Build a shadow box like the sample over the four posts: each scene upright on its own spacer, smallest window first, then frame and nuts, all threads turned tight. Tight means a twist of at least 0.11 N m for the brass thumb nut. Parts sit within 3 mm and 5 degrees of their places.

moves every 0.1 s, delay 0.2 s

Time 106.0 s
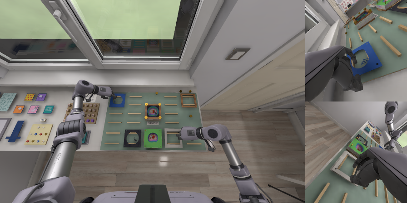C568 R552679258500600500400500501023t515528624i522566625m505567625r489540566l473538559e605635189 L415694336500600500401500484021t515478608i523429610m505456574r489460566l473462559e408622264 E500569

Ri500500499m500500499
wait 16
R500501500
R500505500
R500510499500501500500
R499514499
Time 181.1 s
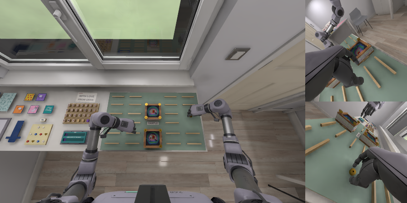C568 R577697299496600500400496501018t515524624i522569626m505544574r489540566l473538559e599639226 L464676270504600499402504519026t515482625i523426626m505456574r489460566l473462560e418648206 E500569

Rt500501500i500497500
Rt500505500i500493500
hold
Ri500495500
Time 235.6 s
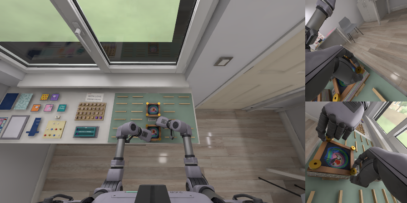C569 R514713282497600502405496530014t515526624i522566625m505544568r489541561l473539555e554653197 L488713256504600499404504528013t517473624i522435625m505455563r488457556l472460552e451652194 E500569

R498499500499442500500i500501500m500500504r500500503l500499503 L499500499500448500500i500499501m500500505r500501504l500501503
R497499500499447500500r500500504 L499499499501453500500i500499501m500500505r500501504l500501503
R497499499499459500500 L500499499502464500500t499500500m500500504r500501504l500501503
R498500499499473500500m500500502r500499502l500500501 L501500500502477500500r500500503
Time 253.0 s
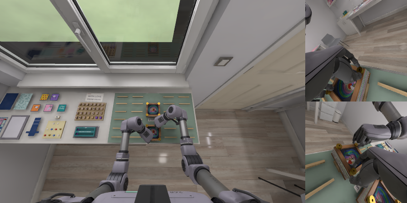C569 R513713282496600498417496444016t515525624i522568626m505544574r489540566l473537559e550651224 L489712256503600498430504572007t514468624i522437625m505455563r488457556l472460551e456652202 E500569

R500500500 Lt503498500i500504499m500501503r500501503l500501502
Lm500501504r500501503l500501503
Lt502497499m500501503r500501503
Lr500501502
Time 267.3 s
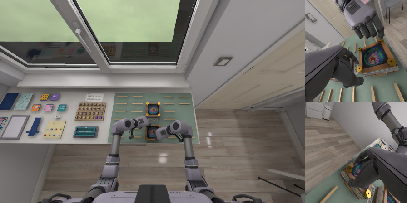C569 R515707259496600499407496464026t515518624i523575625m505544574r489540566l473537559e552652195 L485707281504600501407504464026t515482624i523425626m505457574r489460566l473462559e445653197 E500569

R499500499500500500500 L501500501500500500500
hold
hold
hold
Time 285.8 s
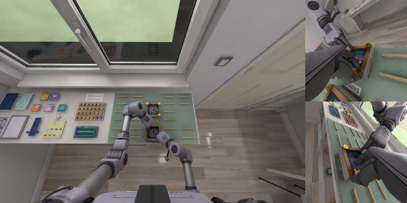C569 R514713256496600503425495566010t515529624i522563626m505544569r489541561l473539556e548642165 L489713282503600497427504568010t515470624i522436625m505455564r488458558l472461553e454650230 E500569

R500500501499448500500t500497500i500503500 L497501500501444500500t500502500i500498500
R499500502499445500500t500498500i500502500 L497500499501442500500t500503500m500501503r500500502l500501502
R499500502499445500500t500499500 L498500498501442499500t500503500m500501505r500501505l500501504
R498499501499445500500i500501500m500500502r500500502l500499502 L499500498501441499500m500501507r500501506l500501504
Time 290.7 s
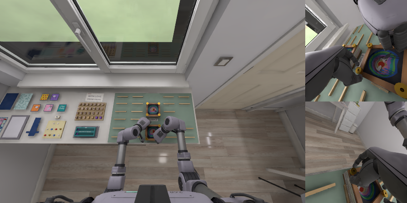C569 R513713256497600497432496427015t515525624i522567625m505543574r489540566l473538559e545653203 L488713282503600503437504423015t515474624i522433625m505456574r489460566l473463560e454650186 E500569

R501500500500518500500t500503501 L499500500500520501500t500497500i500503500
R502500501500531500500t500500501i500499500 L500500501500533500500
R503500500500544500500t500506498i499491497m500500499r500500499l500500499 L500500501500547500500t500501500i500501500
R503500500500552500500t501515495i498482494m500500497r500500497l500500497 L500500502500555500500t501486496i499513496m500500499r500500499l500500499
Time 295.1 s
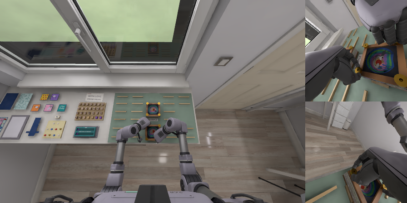C569 R513713256497600497419496442004t513533623i522561625m505544570r489540563l473538556e547653201 L487713281503600503422504437005t513468623i522440624m505457571r489460562l473463556e451651189 E500569

R503500500501554500500t505511497i499487495m500500497r500500497l500500498 L501499502500558500500t505478492i498522490m500500497l500500498
R502500499501554500500t504508498i499489496m500500497r500501497l500501498 L501500502500559500500m500500497r500499497l500499498
R501500499501555500500t503505499i499491497m500500497l500501498 L502499502499559500500t504479492i498521490m500500497l500499498
R501500499501549500500t503504499i499493498m500500497r500501498l500501498 L503499502499552500500i498521491m500500497r500499498
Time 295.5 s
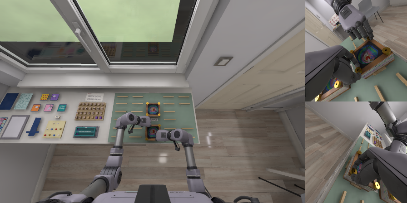C569 R514713256496600500401496513005t514533623i522562625m505544567r489540559l473538554e554650184 L488713281504600500401504512005t514468623i522440624m505457567r489460559l473463554e447653209 E500569

R501500499501539500500m500501498r500501499 L503499501499542500500t504480493i498520491m500499498r500499499l500499499
R501500500501525499500i499494498l500501499 L502499500499527500500
Ri499493498m500501500 L502499500500513500500
Rt501506498i499492497 Lt504481494i498519492m500499499r500499499l500499499
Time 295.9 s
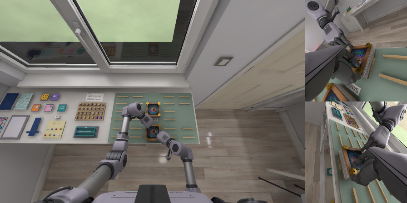C569 R514713256496600503428495570007t515532624i522562625m505544563r488542557l472539552e550643166 L489713281504600497430504571005t514468623i522440624m505456563r488458557l473461552e453650228 E500569

R500500500500500500500t501508498i499490497r500501500 Lt504485495i499516494
Rt501509498 Lt504488496i499513495l500499499
Rt502512497i499487496m500500499r500501499 Lt503495499i500506498
R501500500500499500500t501506498i499494498 L501500500500499500500t501497499i500503499
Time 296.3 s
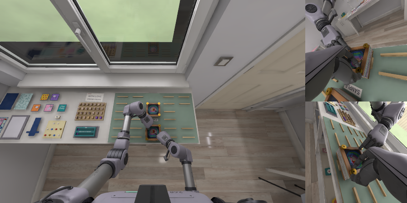C569 R514713256497600503432495573007t515531624i522561625m505545564r488543557l472540551e548641164 L489713281503600497435504576007t514469623i522440624m505455562r488457556l472460551e455650230 E500569

R501500500500497500500t500499500i500500499m500500501r500499500 L501500501500497500500t499499500i500501500
R500500500500491500500i500501500m500500501 L500500501500490500500t499499500i500499500
R501500500500481500500t500499500 L499500501500480500500t499500500
R501500500500469500500t500499500i500501500 L498500501500467500500
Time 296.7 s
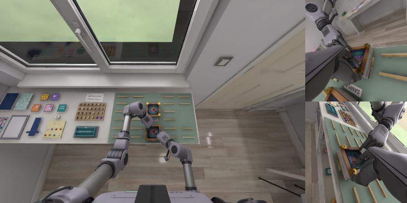C569 R514713256496600503430495571008t515531624i522563625m505545563r488543556l472540551e548642164 L489713282503600497432504573009t515471624i522438625m505455562r488457556l472460551e454650230 E500569

R500500501500457500500t500498500 L497500500500454500500t500501500i500500499
R499500501500448500500t500497500i500501499 L496501499500444500500t500502500i500499500
R499500501499445500500 L497501498500441500500i500498500
R499500501499445500500i500501500r500500501 L498500498501442500500
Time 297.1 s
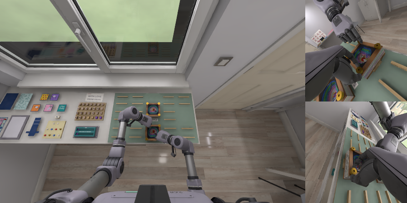C569 R514713256496600502404495527011t515529624i522565625m505545564r488542556l472540551e554647174 L488713282504600499404504527010t514471624i522437624m505455562r488457556l472460551e449652220 E500569

R498499501499445500500m500499502r500500502l500499502 L499500498501442500500
R497499500499450500500 L500500498501447500500
R497500500499463500500t500499500m500499503r500499502l500499502 L500499500501460500500t501501500m500501503r500501503l500501502
R498500500499476500500i500501500m500500505r500499505l500499504 L500499500501474500500t501502500i500499500m500501506r500501505l501502505
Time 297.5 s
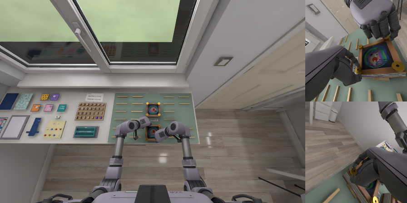C569 R514713256496600499413496450013t515527624i522566625m505544565r488542558l472539552e551652195 L487713281503600502416504446013t514473624i522435625m505455562r488457556l472460551e448653196 E500569

R499499500499489499500m500500506r500499505l500499504 L500500500501488500500i500498501m500500507r500501505l501503506
Rt500499500m500500506r500499505l500499504 Lm500500506r500501506l500502505
Rr500499503l500500503 Lm500500505r500501505l500500504
Rm500500502r500499502l500500502 Li500499500m500501504r500501504
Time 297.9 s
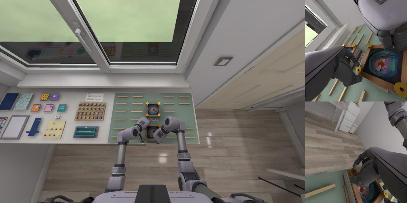C569 R513713256497600497432496427013t515527624i522567625m505544571r489541563l473538557e545653203 L487713282503600503437505422015t515474624i522434625m505456569r488458561l473463556e454650186 E500569

Rt500502501i500498501m500500501r500500502 Lt500498501i499503500m500501503
R500500500500501500500t500503501i500497501r500500501 L500500500500501500500t500496501i499505500r500501501l500500501
Rt500504500i499496500 L500500500500502500500m500500501
R500501499500502500500t500505499i499494499 Lt501495499i500505499
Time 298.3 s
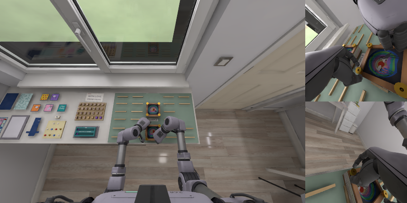C569 R513713256497600496432496427013t515527624i522566626m505543574r489540566l473538559e545653203 L487713281503600504437505422013t515474624i522434626m505457574r489460565l473462559e454650186 E500569

Rt501514496i499486495m500500498r500500498l500500498 L500500500500502500500t501486496i499513496m500500498r500499498l500500498
R500500500500502500500t500501500i500498500m500500501r500501500l500499500 Lt502484495i499515494m500500497r500500497
R500500501500507500500t501509498i499492498m500500499r500500499l500500499 L500500500500508500500t502486496i499514495m500500497r500500497l500500497
R501500501500517500500t503516495i499485494m500500497r500500497l500500498 L499500500500518500500m500500497r500500497
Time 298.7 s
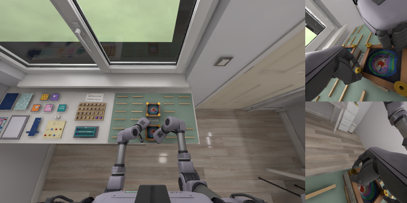C569 R513713256497600497430496429006t514531624i522561625m505544573r489540565l473538558e545653203 L487713281503600503435505424007t514469624i522439625m505457573r489460565l473462559e453650186 E500569

R502500501501531500500i499484493r500500497 L499500500500533500500i499512496m500500497r500500497l500500498
R503500500501544500500t502511496i499488495m500500497r500500497l500500498 L500500501500547501500m500500497r500500497l500500498
R503500500501552500500t502509498i499490497m500500497r500500497l500500498 L500500502500556500500t502489497m500500497r500499497l500500498
R502500499500555500500t503509497i499489496m500500497l500500498 L501500502499559500500t501490497i499511496m500500497r500499497l500500498
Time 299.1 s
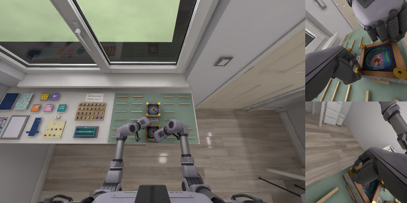C569 R513713256497600498411496455005t514532624i522561625m505544570r489540562l473538556e549653198 L487713281504600503413504450006t515468624i522439625m505457569r489460561l473462556e450652192 E500569

R502500499501555501500t504512497i499485495m500500497r500501497l500500498 L501500501499559500500t501491498i499510497m500500497l500499498
R502500499501555500500t504511497i499486495m500500497r500501497l500501498 L502500501499559500500t501492498i499509497m500500497r500499498l500499498
R501499499501549500500t504510497i499487495m500500497l500501498 L502499501499552500500l500499498
R500499499501539500500t503509498i499488496m500500497r500501498l500501498 L503499500499542500500t501493498i500508497m500499498r500499499
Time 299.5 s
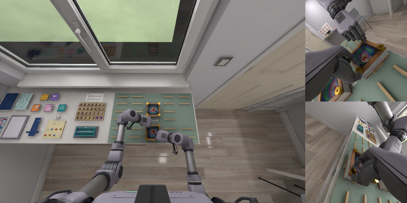C569 R514713256496600501405496532005t514533623i522562625m505544567r488541559l473538554e554648178 L488713282504600500405504532006t515469624i522438625m505457565r488459557l473462553e448653215 E500569

R500500499501525500500t503508498i499489497m500501498 L502500499499527500500i499508498r500499499l500499499
Rr500501499l500501499 Lt500494498i499507498r500499500
Rt503508498i499490497m500501499r500501499l500501499 L501499500500503501500t500492498i499508498
Rt502506498i499493497l500501499 Lt500495499i500504499m500500501r500500501
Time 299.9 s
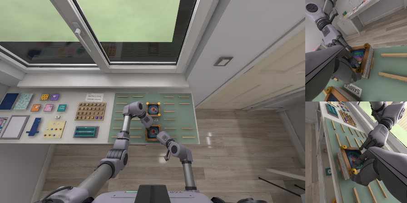C569 R514713256496600503432495573006t514532624i522561625m505544563r488542556l473539552e548642165 L489713281504600497434505575007t515469624i522439625m505456563r488457556l472461551e454650230 E500569

Rt502504499i499495498 L501500500500500500500t500497499i500503499m500500502r500501502l500500501
Rt502502500i500496499m500500502r500499502l500500501 Lm500500503r500501503l500501502
Lt500497499i500503499r500501502
Rt500501500i500499500m500500501r500500501 L500500500500499500500t500499500i500501500m500500499r500500499l500500499
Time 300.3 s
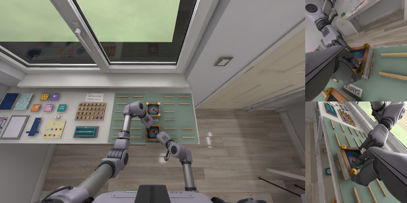C569 R514713256497600503432495573007t515531624i522562625m505545563r488543556l472540551e548641164 L489713281503600497435504576008t515470624i522439625m505456564r488458558l472460552e455649230 E500569

R500500500500499500500t500500499i500500499m500500498r500501498l500500499 L500500500500498500500t500500501i500499500m500500498r500499498
R500500500500498500500m500500498r500501498 L500500500500498500500t500501500
R500500500500496500500t500499500i500501500 L500500500500496500500i500499500
R501500500500487500500t500499500 L499500501500487500500t500501499i500499500
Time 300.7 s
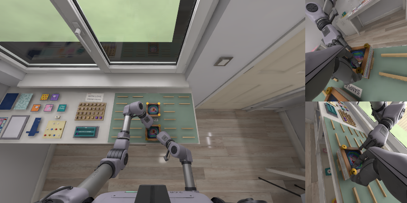C569 R514713256497600503431495572009t515530624i522563625m505545563r488543556l472540551e548641164 L489713281503600497433504574009t514471625i522438626m505456564r488457557l472461551e455650230 E500569

R501500500500476500500t500497500i500503500 L498500501500476500500t500503500i500497500
R500500501500463500500 L497500501500462500500t500504500i500496500
R499500501500451500500i500502500 L497501500500450500500t500502500
R499500502500446500500t500499500m500500501r500499501l500500501 L497501499500445500500i500498500m500500502r500501502l500500502
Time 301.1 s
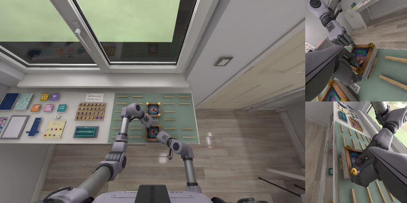C569 R514713256496600503415495553012t514528624i522565625m505545563r488543556l472540551e551644168 L488713282503600498417504555013t514473624i522435626m505456564r488457557l472461551e452651226 E500569

R499500502499444500500t500499500i500501500m500499505r500499505l500499504 L498500498501443500500m500501505r500502505l500501504
R499500501499445500500m500499506r500497506l500499504 L499500498501444500500m500501507r500501505l500501505
R498499500499446500500t500499501m500500506r500498507l500499505 L500500498501445500500m500500506r500501505l500501505
R497499499499456500500m500500506r500499505l500499504 L500499499501455500500m500500505r500501504l500501504
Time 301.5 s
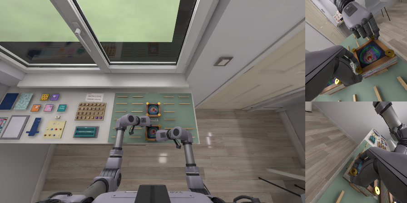C569 R514713256496600500403496478014t514527624i522567625m505544566r488542559l473539553e554651187 L487713282504600500402504479015t514474624i522433626m505456567r488459560l473461554e447653207 E500569

R497499499499469499500m500500505r500500504l500499504 L500499500501468500500r500501503
R499499500499483499500 L501500500501482500500t501500500m500500502
Rm500500502 Lr500500501
R500500500
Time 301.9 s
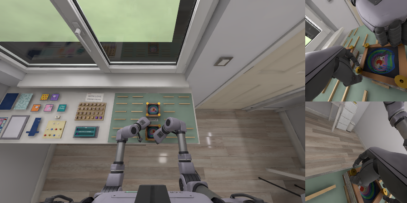C569 R513713256497600497430496429015t514526625i522567625m505544573r489540565l473538558e546653202 L487713282503600502430504429015t514474624i522433626m505457573r489460565l473462559e452651189 E500569

R499500500500500500500
hold
Rt501503500i500499500 Li500502500
R500500500500501500500t501505500i500496500 Lt500496500i500505500
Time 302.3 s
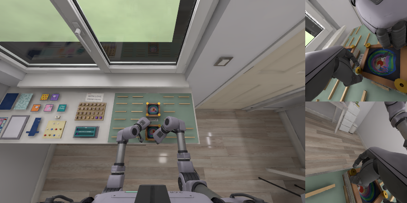C569 R513713256497600497432496427015t514526625i522567625m505544574r489540566l473538559e545653203 L488713281503600503432504427015t515475624i522433626m505456574r489460566l473462559e453651187 E500569

L500500500500501500500
R500500500500502500500i500496500 L500500500500502500500
Rt501509497i500494498m500500499r500500499 L500500500500502500500
R500501500500501500500t501517495i499487495m500500497r500500497l500500497 L499500500500502500500t501489497i499512496m500500499r500500499
R500501500500503500500t501513496i499490496 L499500501500503500500t502478492i498524490m500500497r500500497l500500498
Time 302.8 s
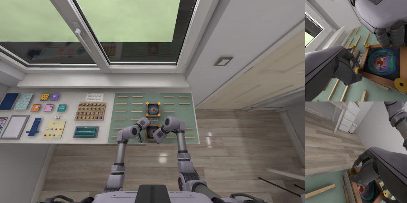C569 R513713256497600497431496428009t515530625i522563625m505544574r489540566l473538559e545653203 L488713281503600503431504428010t515471624i522437626m505456574r489460566l473462559e453651188 E500569

R500500500500510500500t502514496i499489496m500500497r500500497 L499500501500510500500t503472489i498529486
R501500500500519500500t503515495i499487495m500500497r500500497l500500498 L500500500500519500500t503475490i498526487m500500497r500500497l500500497
R502500500500530500500t503516495i499486495m500500497l500500498 L500500501500530500500t504477492i498524489m500500497r500500497
R502500500500538500500t504517495i499485495m500500497r500500497l500500498 L500499501500538500500t504480493i498521491m500500497l500500498
